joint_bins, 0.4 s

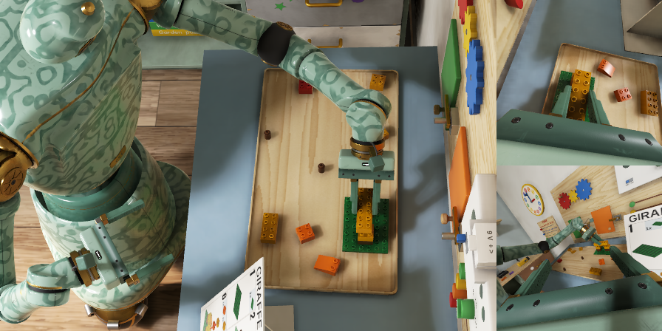R joints 18 31 20 142 -106 77 -38, 443 -178 978, 48 88 -7, 86 -48 -17, 110. L joints 77 23 -42 63 -132 88 -68, 721 138 798, 28 -56 -78, -90 -44 -1, 30. Torso joints 166. Base. Camera 1046 -554 2356, -33 37 -87, 84 53 -10

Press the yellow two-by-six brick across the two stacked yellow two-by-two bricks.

128 128 128 128 128 128 128 255 129 125 128 121 129 125 125 3 128 128 128 128
